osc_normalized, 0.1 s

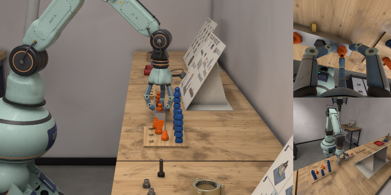R 468 -82 913, -1 0 -100, -22 -97 0, 41, tips 0 -28 147, 25 15 146, -25 14 146. Base. Camera 405 -1854 1410, 1 97 -25, 100 -1 0

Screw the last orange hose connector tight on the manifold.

[0.000, 0.000, 0.000, 0.008, -0.004, 0.352, 0.42, 0.000, 0.000, 0.000, 0.000, 0.000, 0.000, 0.000, 0.000, 0.000, 0.000, 0.000, 0.000]
